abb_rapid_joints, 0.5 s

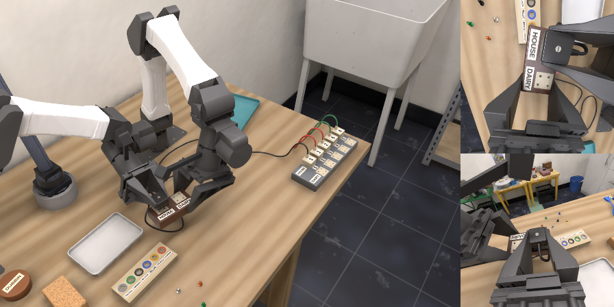R joints 78 38 84 63 161 -89, 316 71 148, 92 -21 -33, -21 -98 5, 29. L joints 17 8 104 66 73 94, 335 120 105, -6 -29 -96, -97 23 -1, 50. Camera 767 -289 789, -44 59 -68, 80 60 1
T_ROB_R: MoveAbsJ [78.3,37.9,83.7,62.5,161.0,-88.6], vmax, fine, tool0;
T_ROB_R: g_MoveTo 29.3;
T_ROB_L: MoveAbsJ [17.1,7.9,104.3,66.0,73.2,94.1], vmax, fine, tool0;
T_ROB_L: g_MoveTo 49.9;

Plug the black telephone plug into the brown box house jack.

T_ROB_R: MoveAbsJ [78.3,38.9,83.3,63.8,160.8,-87.0], vmax, fine, tool0;
T_ROB_R: g_MoveTo 19.3;
T_ROB_L: MoveAbsJ [17.0,7.8,104.2,66.2,73.2,94.6], vmax, fine, tool0;
T_ROB_L: g_MoveTo 39.9;
